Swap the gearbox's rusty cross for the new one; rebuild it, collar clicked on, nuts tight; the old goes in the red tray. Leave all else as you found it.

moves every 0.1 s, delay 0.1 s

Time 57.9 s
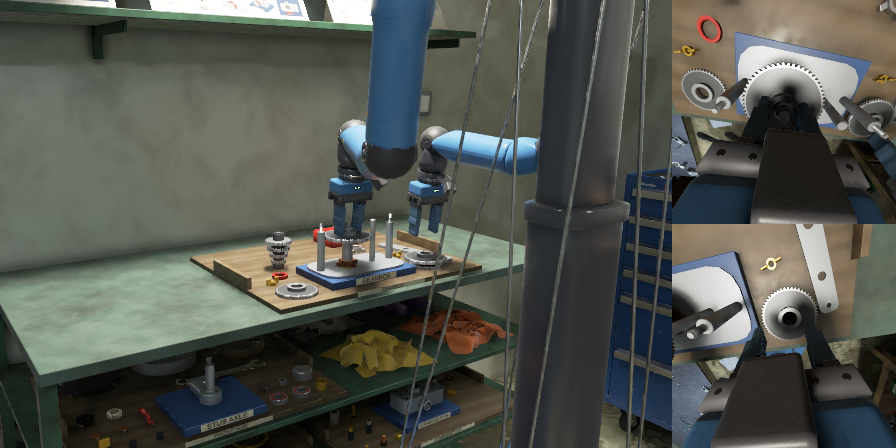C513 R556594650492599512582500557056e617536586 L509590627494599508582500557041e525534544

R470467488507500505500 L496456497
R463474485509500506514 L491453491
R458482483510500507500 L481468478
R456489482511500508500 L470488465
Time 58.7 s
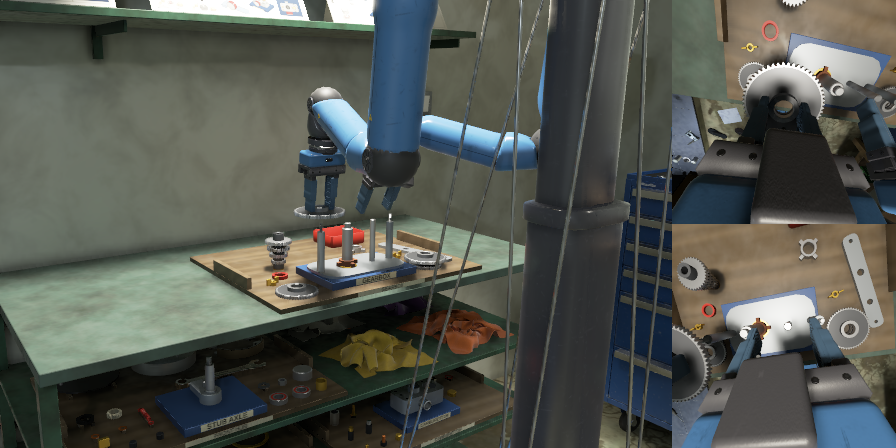C513 R522578636473588540582499557070e614535588 L491574607494599509582500557041e525535533

R465502486509500508500 L474518470
R474503489507499505500 L482516478
R486502494 L491509488
R497501498501500501500
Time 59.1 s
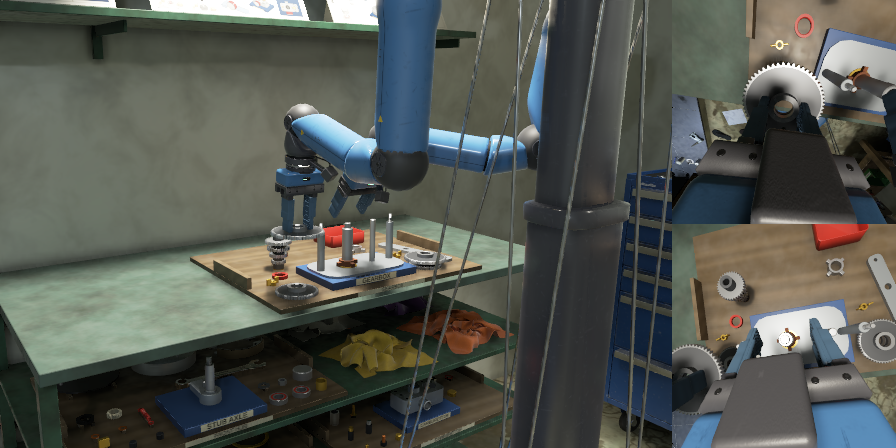C513 R507579630466579551582499557070e607535588 L480583595494599508582500557041e529536525

hold
hold
hold
hold
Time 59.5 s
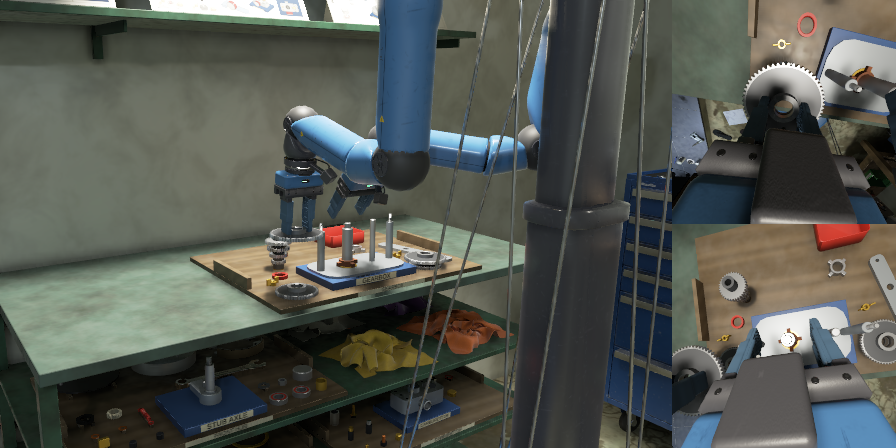C513 R507579630465579551582500557070e607535588 L480583595494599508582500557041e529536525

hold
R501500500
hold
hold
R501499500
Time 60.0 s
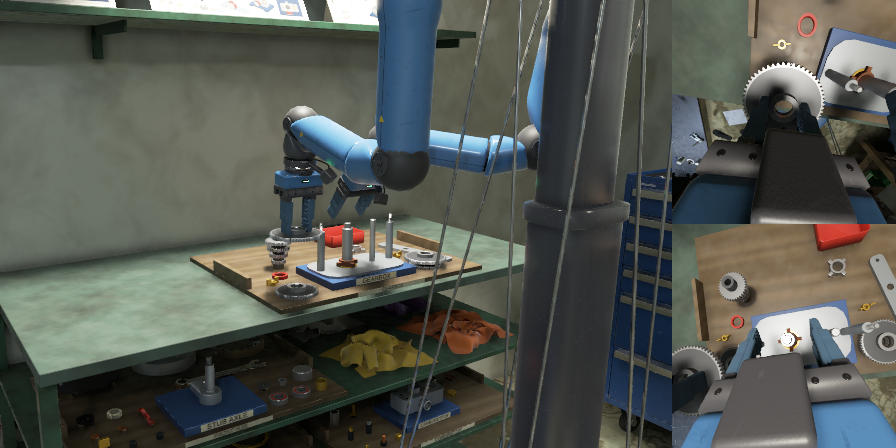C513 R507580630465579551582500557070e607535588 L480583595494599508582500557041e529536525

hold
R501508499
R501522499
R501536500
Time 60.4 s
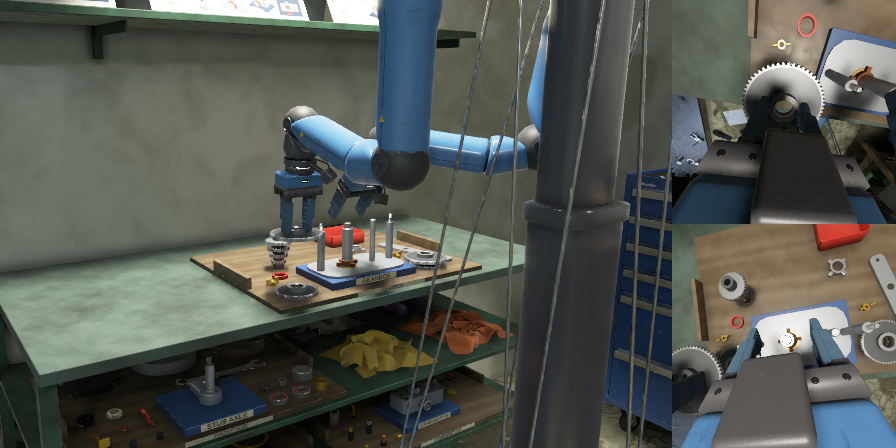C513 R507581630465579551582500557070e607535588 L480583595494599508582500557041e529536525

R500545500
R501544500
R501538499
R501529499
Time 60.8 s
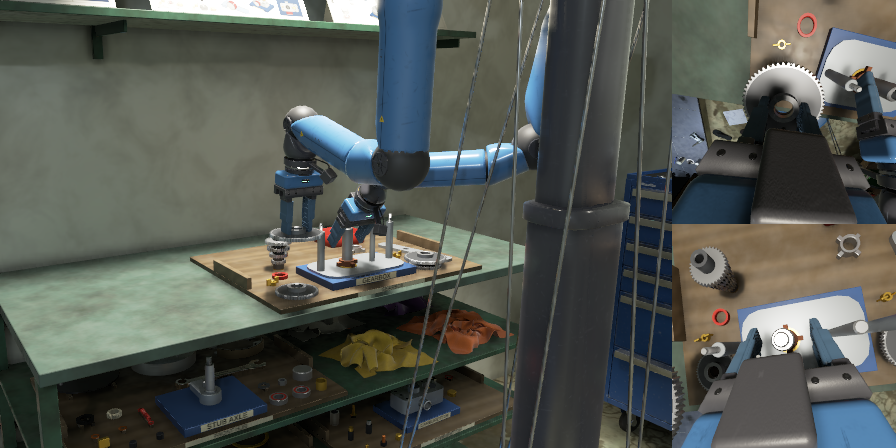C513 R507599630465579551582499557070e605535588 L480583595494599508582500557041e529536525

R501520499
R501511499
R501504499499500500500
hold
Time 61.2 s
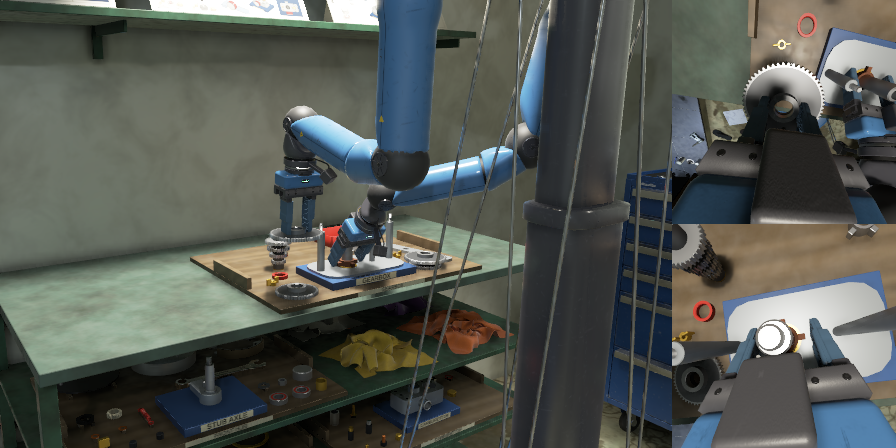C513 R508609630465579551582499557070e602534589 L480583595494599508582500557041e529536525

hold
R501499500500500500460
R501499500500500500460
R500500500500500500460
hold
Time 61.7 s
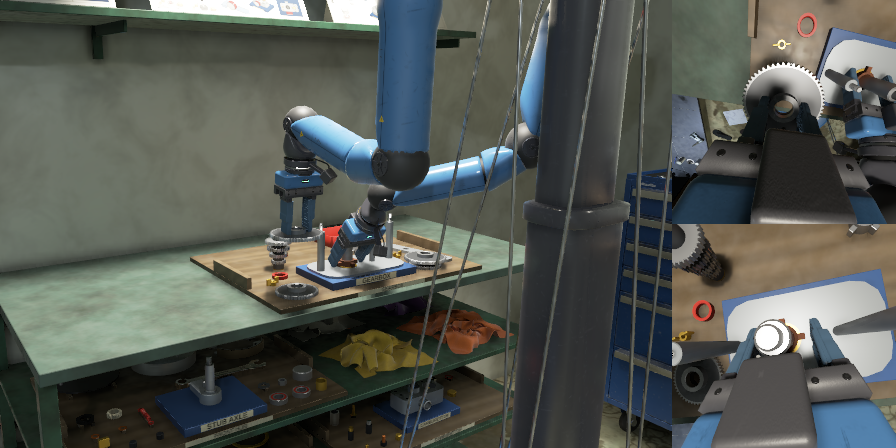C513 R508609630465579550582500557070e602534589 L480583595494599508582500557041e529536525

hold
R501499500500500500460
R501499500500500500490
R501499500500500500490
R501493500500500500490
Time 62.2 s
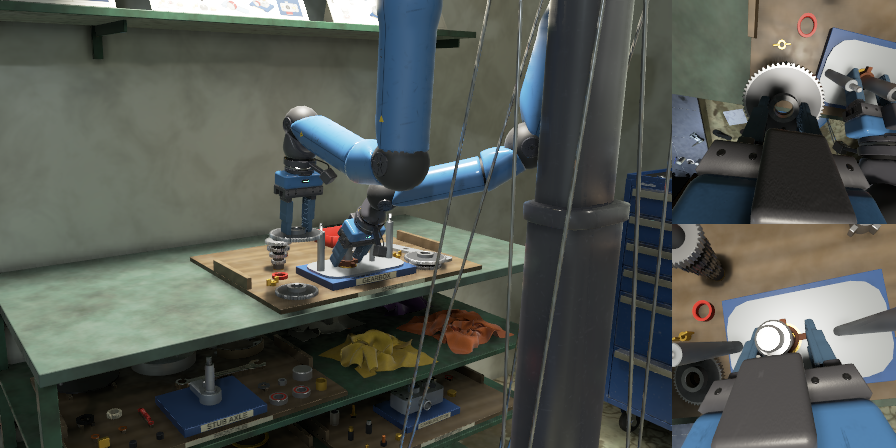C513 R508609630465579550582500557057e602534589 L480583595494599508582500557041e529536525

R501483500
R501473500
R501466500
R501463500
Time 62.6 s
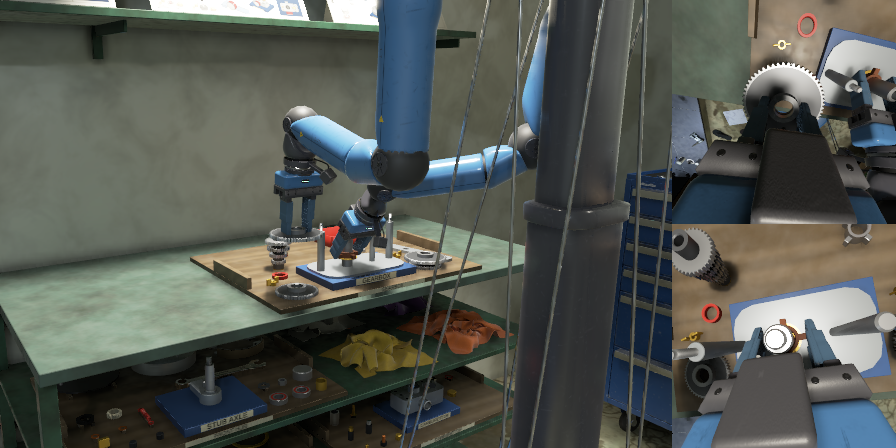C513 R508603630465579550582500557057e604535588 L480583595494599508582500557041e529536525

R501463500
R501464500
R501465501
R500466509
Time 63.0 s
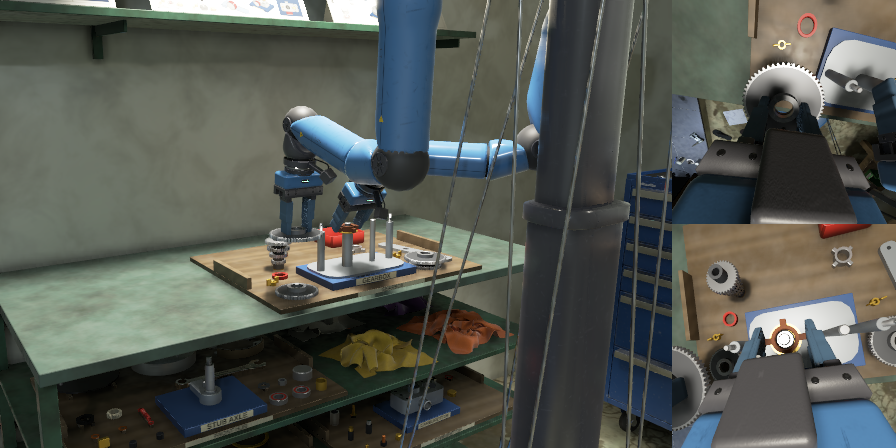C513 R508586630465579550582500557057e607535588 L480583595494599508582500557041e529536525

R499467524
R499474537
R499484545
R498492549501500500500
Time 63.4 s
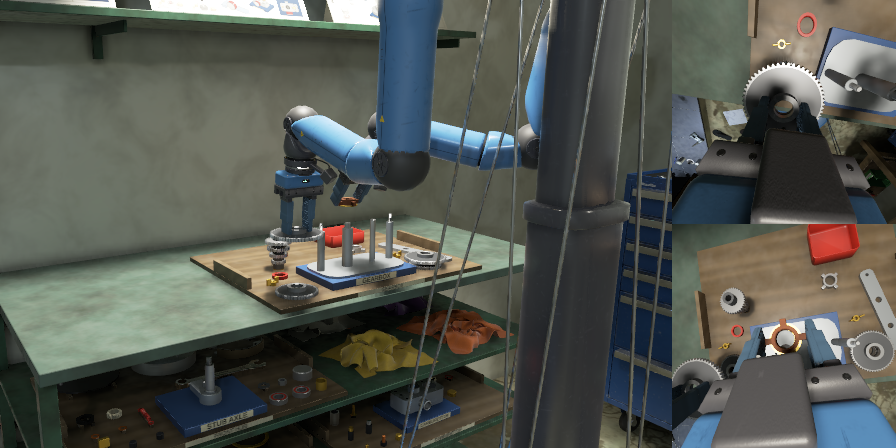C513 R508573640465579550582500557057e605535590 L480583595494599508582500557041e529536525

R498496550
R499499550
R500502549
R500504549
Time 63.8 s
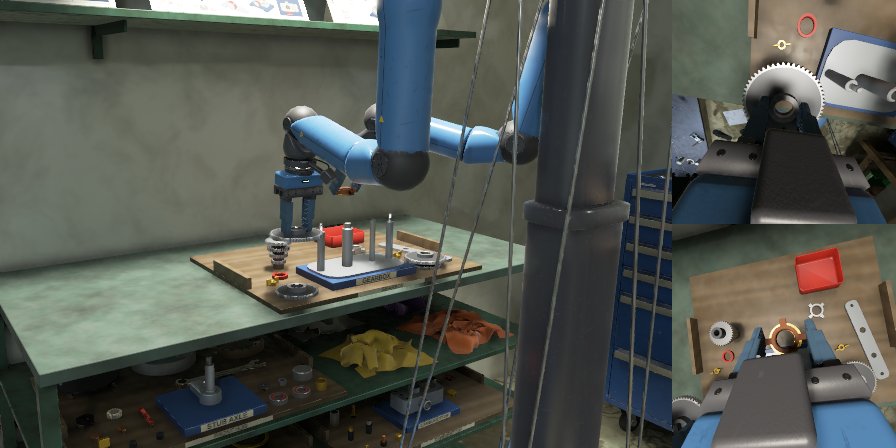C513 R506571662465579550582500557057e598533596 L480583595494599508582500557041e529536525

R499505549
R499507549
R499508548500499501500
R499509548
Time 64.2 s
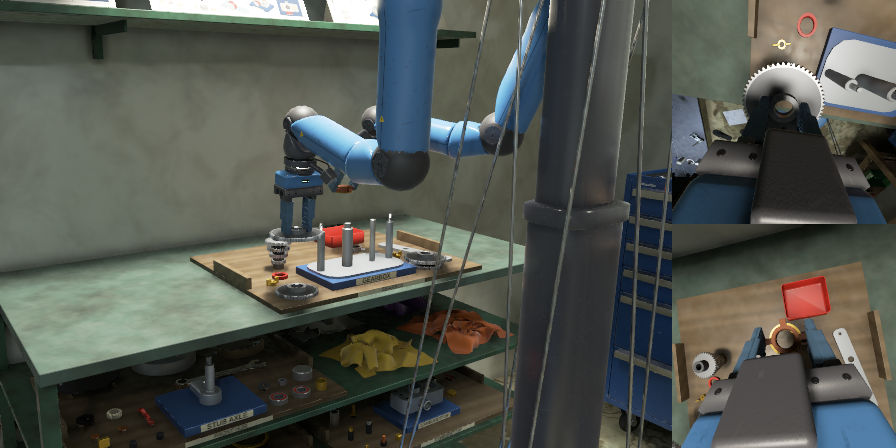C513 R506574684465579550582500557057e590529607 L480583595494599508582500557041e529536525

R499511547
R499512542
R499512532
R500509520
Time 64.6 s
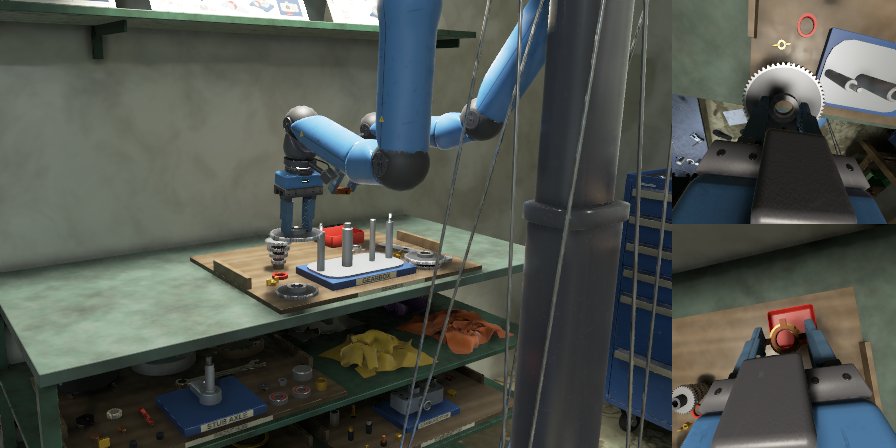C513 R505578703464579550582500558057e583522620 L480583595494599508582500557041e529536525

R500503507 L500497499
R500499500
hold
hold
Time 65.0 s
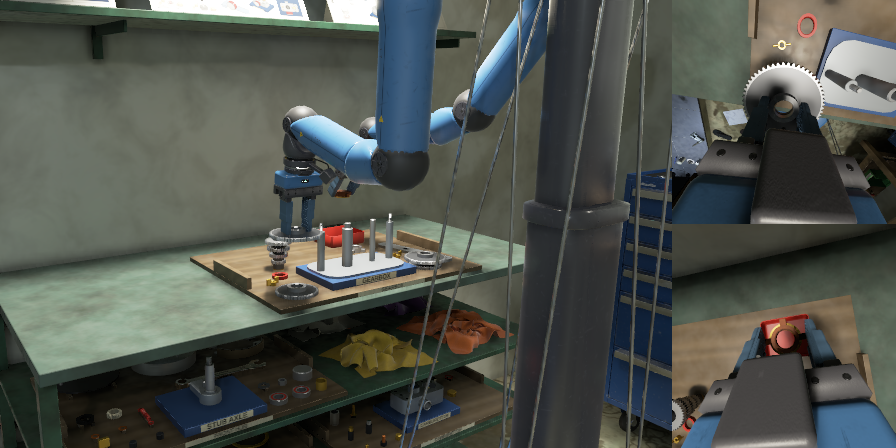C513 R505582711464579550582500558057e580518625 L480583595494599508582500557041e529536525

hold
hold
R500500499
hold
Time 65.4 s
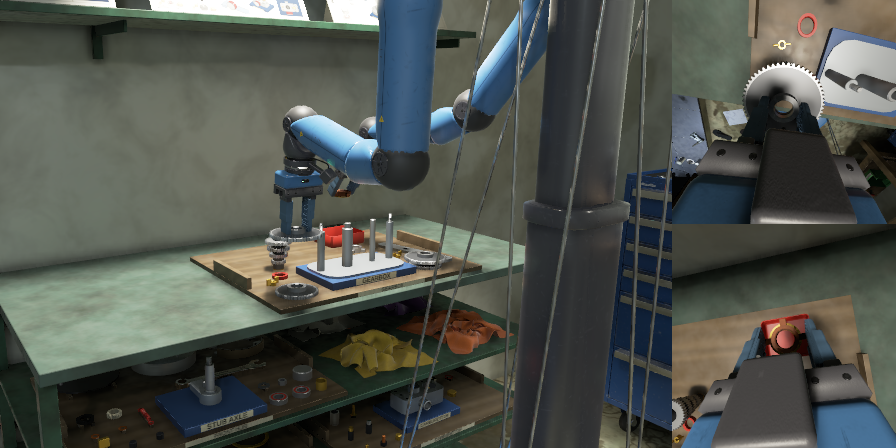C513 R505582711464579550582500558057e580518625 L480583595494599508582500557041e529536525

R500499499
hold
hold
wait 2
R501503499e500505500 L501502500e500504500
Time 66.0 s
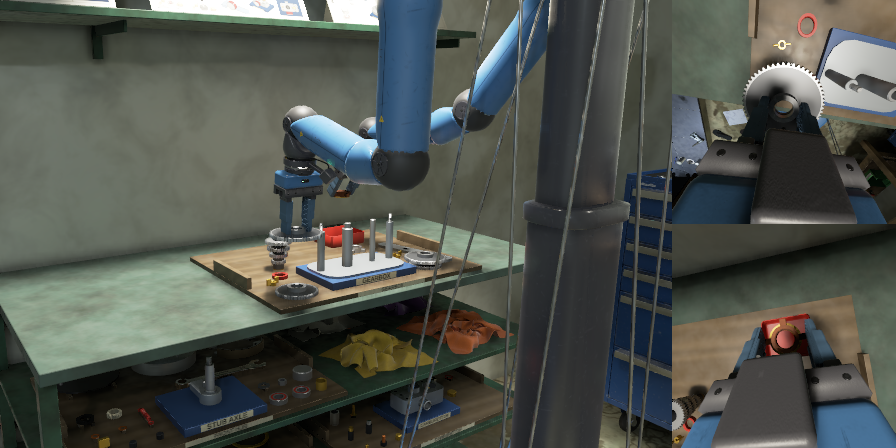C513 R505582711464579550582500558057e580518625 L480583595494599508582500557041e529536525

R501511499e500512500 L501510499e500512500
R501519499e500518500 L500517499e500518500
R500523500e499519501 L500522500e500520500
R500524500e499519501 L500522500e500520500
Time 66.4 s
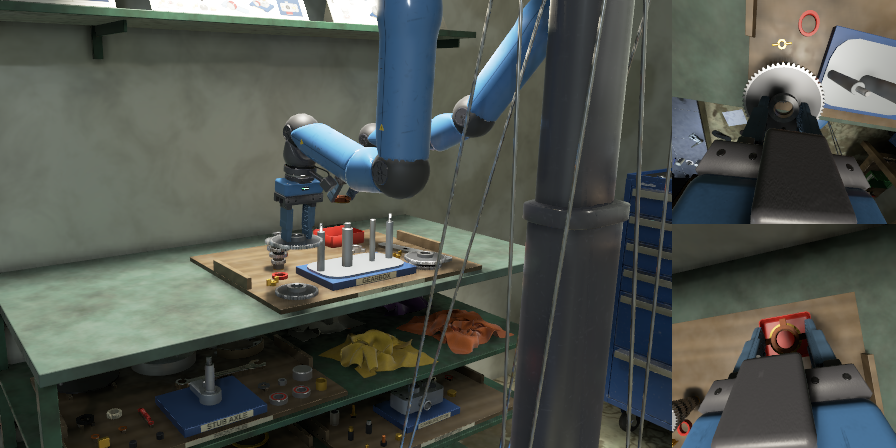C513 R505587711464579550582500558057e580523625 L480588594494599508582500557041e529540525

R500520500e500520500 L501518500e500520500
R501518500e500520500 L501517499e500520500
R501518499e500520499 L501516499e500520500
R501518499e500520499 L501517499e500520500
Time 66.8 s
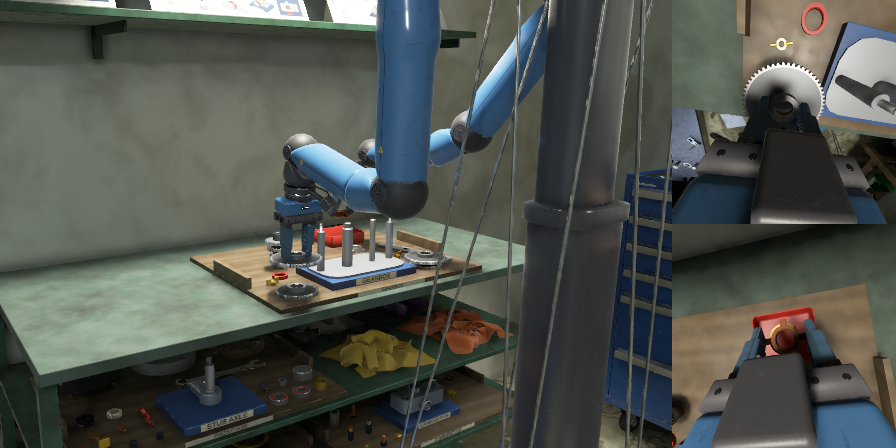C513 R505596711464579550582500558057e580531625 L480597595494599508582500557041e529549525

R500516499e500521499 L500514500e500520501
R500509500e501519498 L500508500e499517501
hold
hold
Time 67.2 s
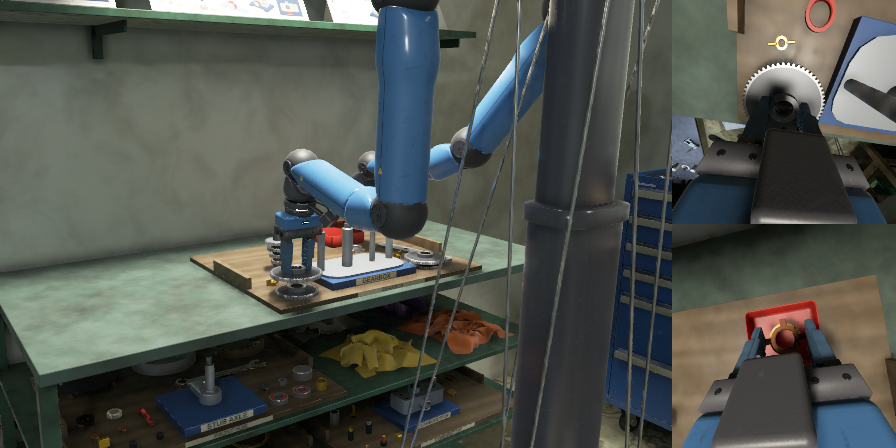C513 R505604711464579550582500558057e580540625 L480605595494599508582500557041e529558525

hold
hold
hold
hold
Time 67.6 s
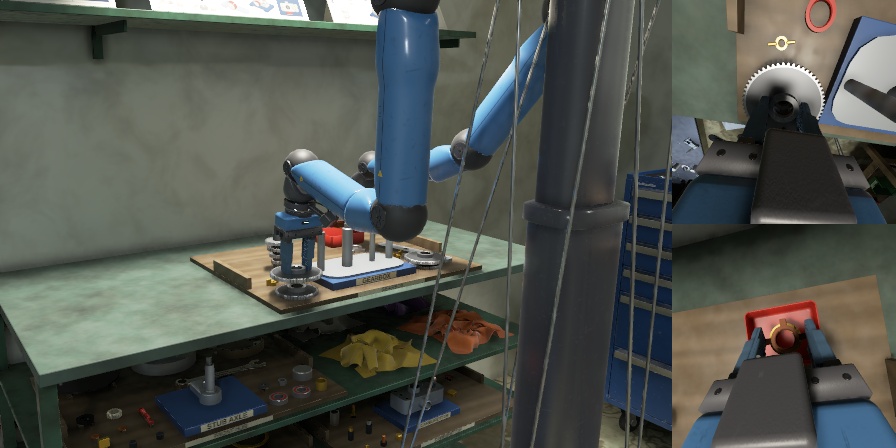C513 R505604711464579550582500558057e580540625 L480605595494599508582500557041e529558525

R501510500
R501519500501500499500
R501521500
R500518500
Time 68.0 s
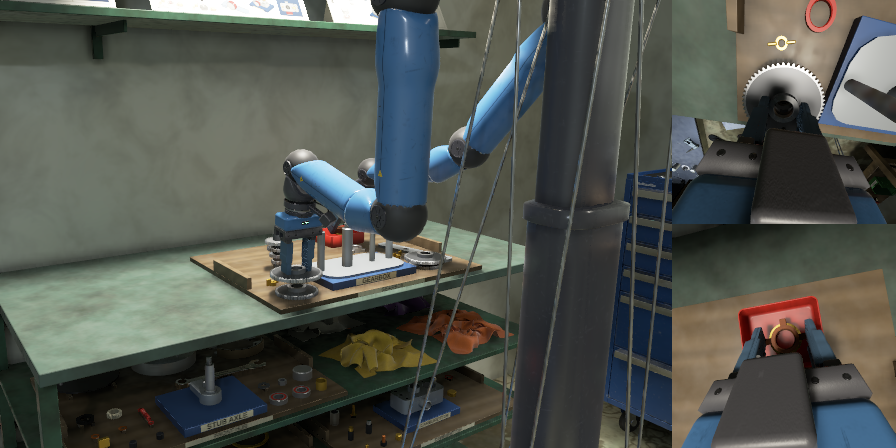C513 R505610711465579551582499558057e579539626 L480605595494599508582500557041e529558525

R500514499
R500509499500500501510
R501504500500500500504
hold
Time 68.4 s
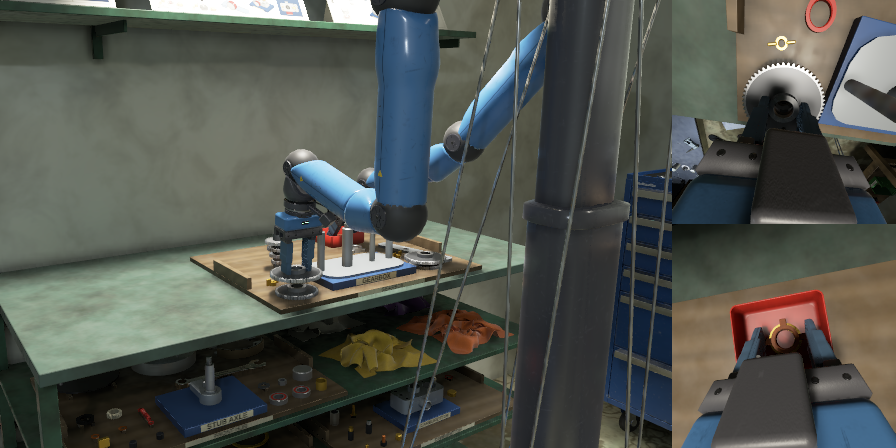C513 R504615711464578551582500558057e576536629 L480605595494599508582500557041e529558525

R502502499
hold
hold
R502500499
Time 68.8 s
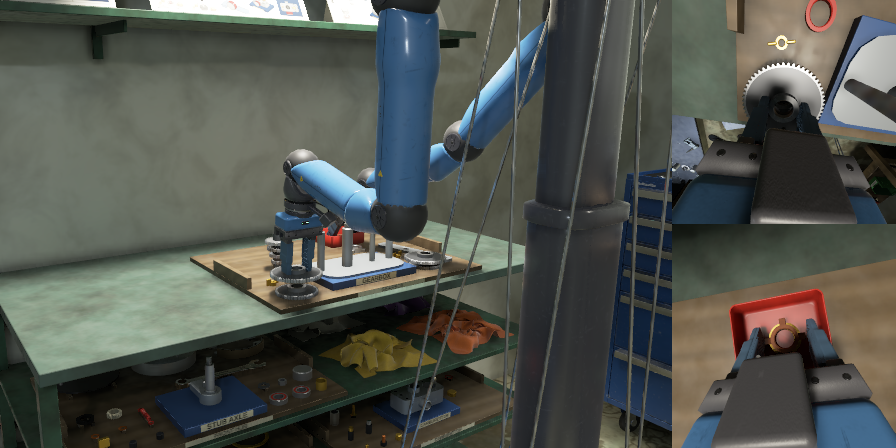C513 R504615711464578551582500558061e576536629 L480605595494599508582500557041e529558525

R501491499
R501479498500498500500
R504472489500491500500
R509472478500484500509
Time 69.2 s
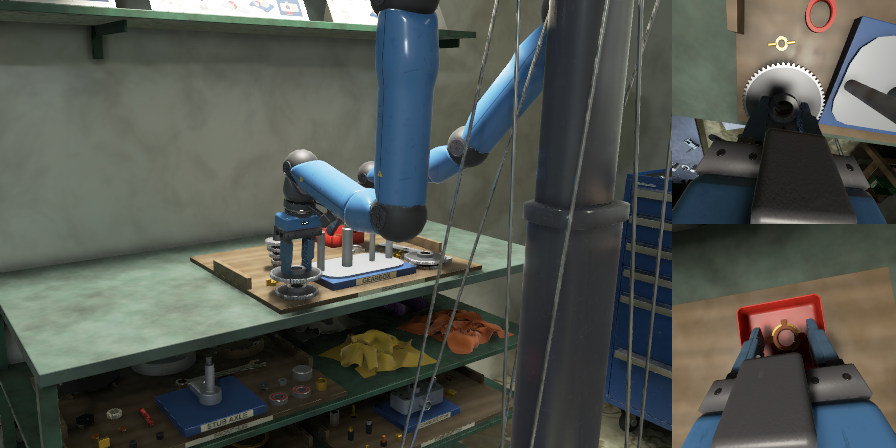C513 R505609710463579549580500560061e579539627 L480605595494599508582500557041e529558525

R512483465500475500500
R515499453500467500500
R516510454500467500500
R513514463500473501500
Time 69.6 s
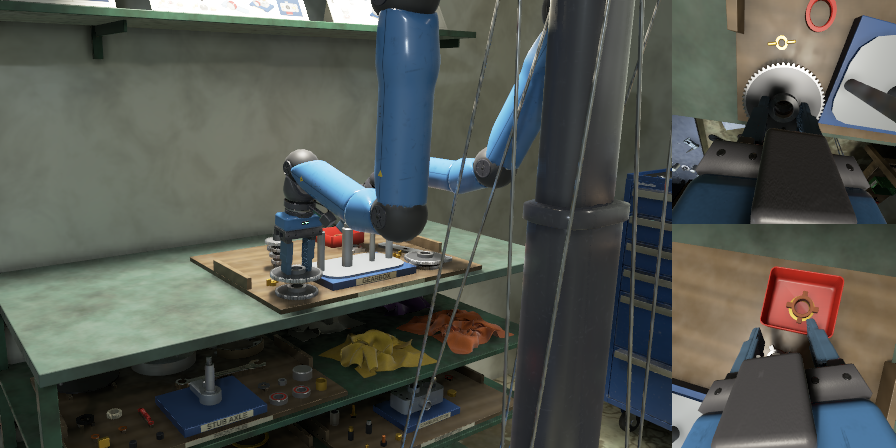C513 R510604696449579534555499584062e592549616 L480605595494599508582500557041e529558525

R507511477500483501500
R503505491
hold
hold
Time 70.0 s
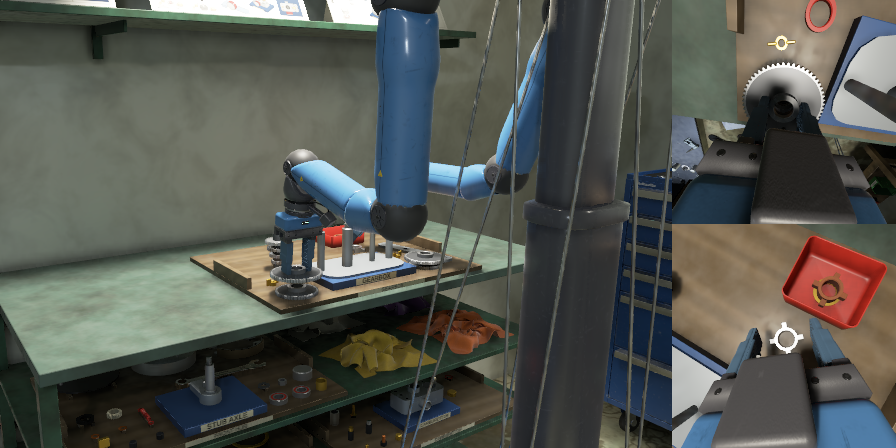C513 R513608685441578520531499595070e597552612 L480605595494599508582500557041e529558525

hold
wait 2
R498497506500504500500
R495494515499510500494
R491491525499518500500
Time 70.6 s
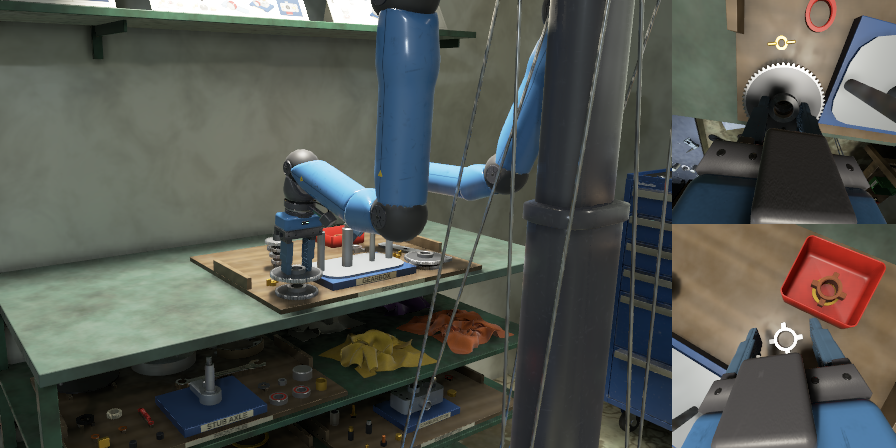C513 R513608686442579521533500594070e597552612 L480605595494599508582500557041e529558525

R489491533500524500500
R487493538501527500500
R488496539500528500500
R490499532500524500500
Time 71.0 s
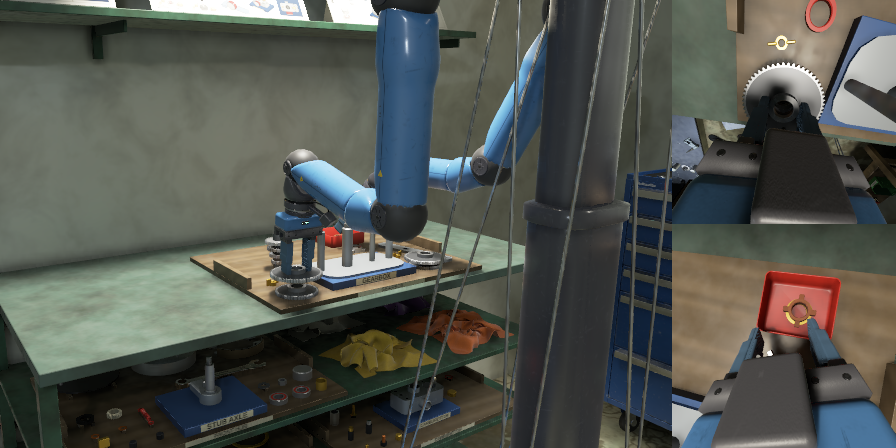C513 R508605700452579538563500578064e589547618 L480605595494599508582500557041e529558525

R493502523500518499500
R497502512500510499500
hold
hold
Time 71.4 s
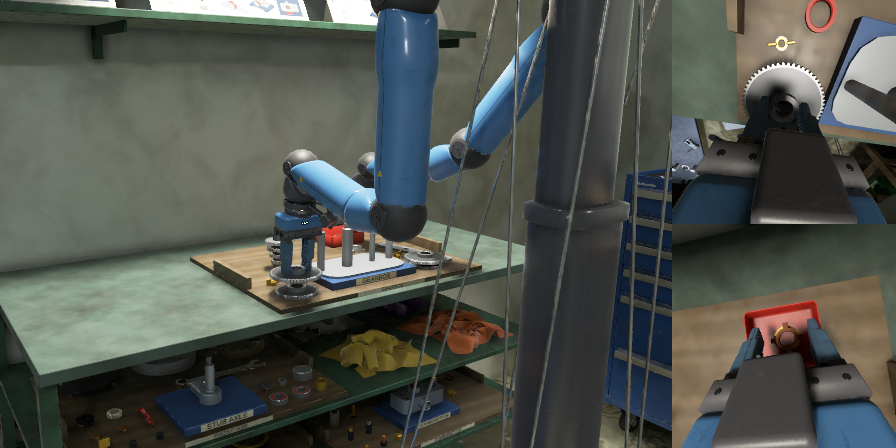C513 R504605711465579550581500558064e579540626 L480605595494599508582500557041e529558525

hold
hold
hold
R500507500
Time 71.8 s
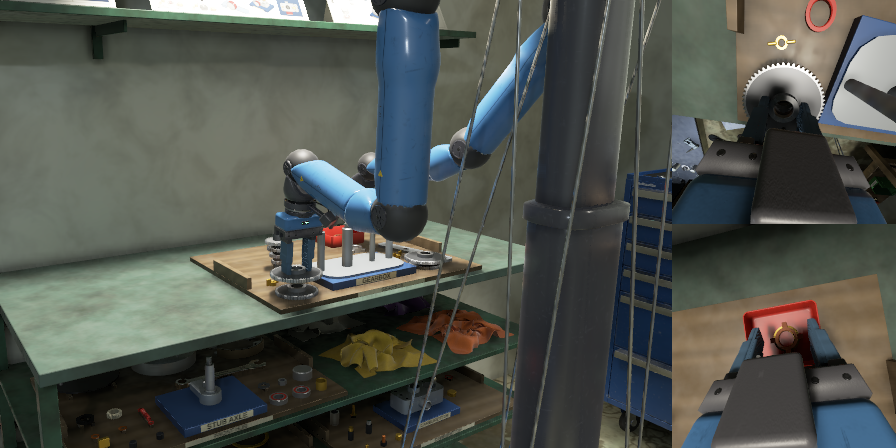C513 R505605711465579550582500558064e579540626 L480605595494599508582500557041e529558525

R500515500
R500516500501500501500
R500514500
R500511500
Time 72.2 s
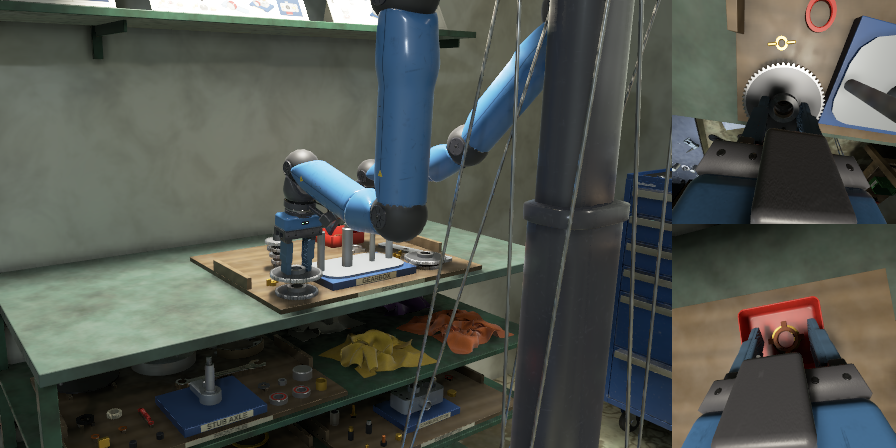C513 R504610711464579550582500558064e578538627 L480605595494599508582500557041e529558525

R500507500500500500460
R501503499500500500460
R501500499500500500460
hold
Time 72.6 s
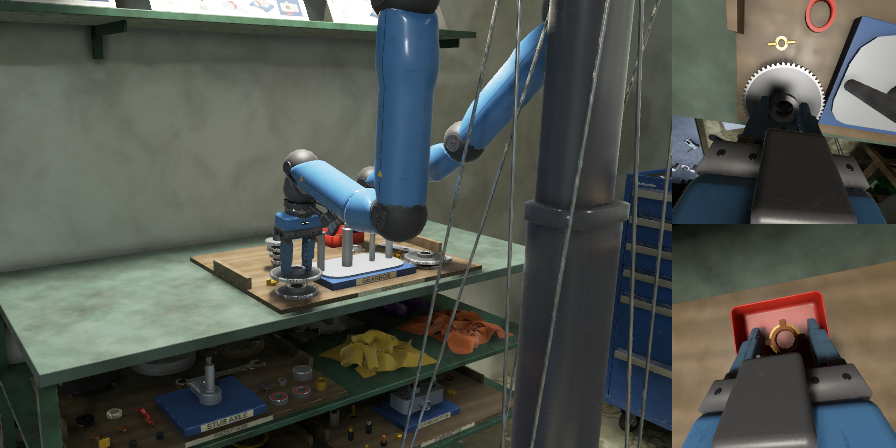C513 R504614711464579551582500558064e577536629 L480605595494599508582500557041e529558525

R500500500500500500490
R500500500500500500490
R501500499500500500490
hold
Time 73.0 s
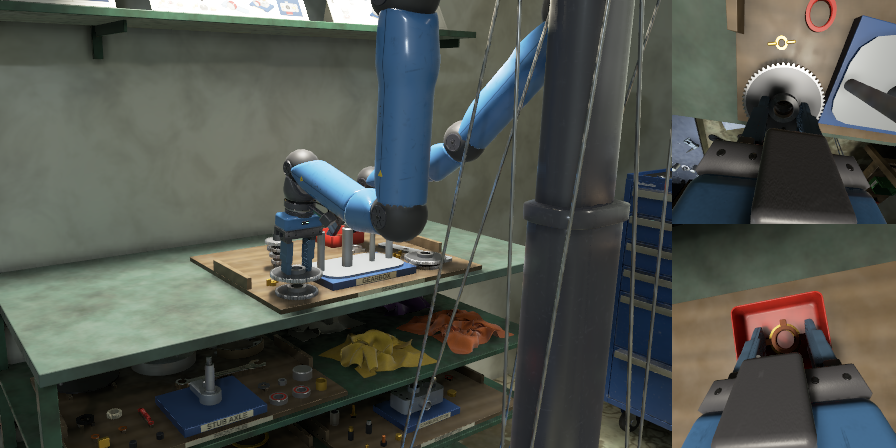C513 R504614711464579551582500558057e576536629 L480605595494599508582500557041e529558525

hold
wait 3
R500498500
R500491500
R500481499500499500500
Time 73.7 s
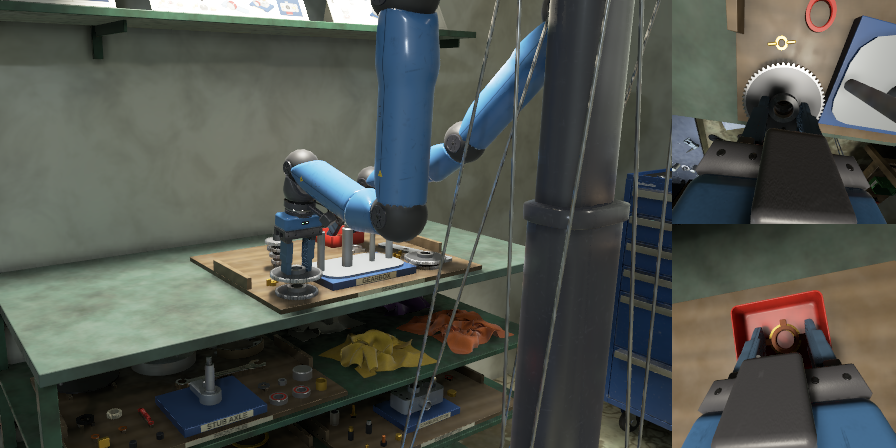C513 R504614711464579550582500558057e577537629 L480605595494599508582500557041e529558525

R500470493500496500500
R500464484500491500500
R500473469500483500500
R500488457500476500500
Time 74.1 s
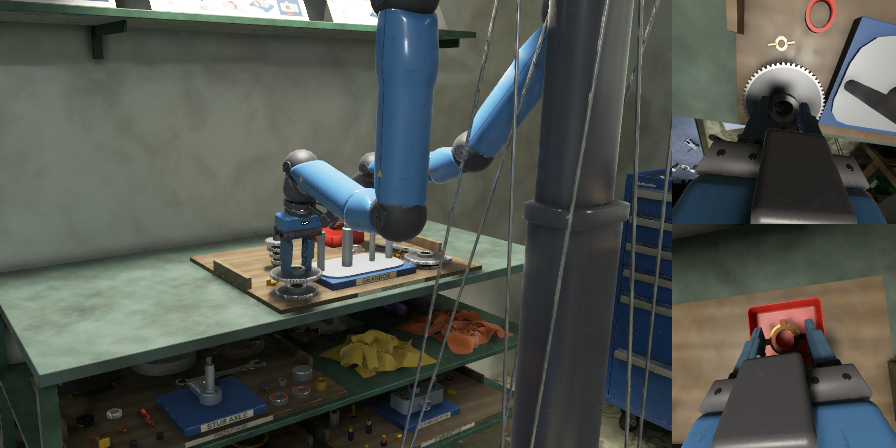C513 R504603708461579547577500563057e582542623 L480605595494599508582500557041e529558525

R499502452500473501500
R499510452500473501500
R500517453500474500500
R500521456500476500500
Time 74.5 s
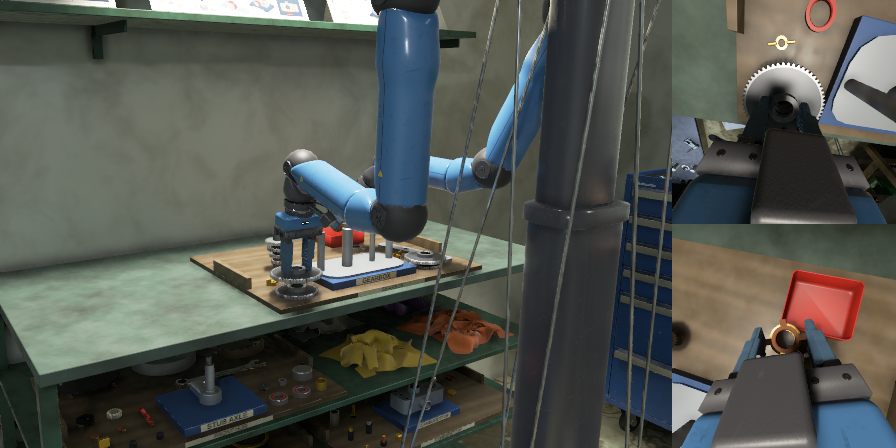C513 R504602687446579529548500588057e591550613 L480605595494599508582500557041e529558525

R501521464500480501500
R501517474500486501500
R501509486500493500500
R501502495
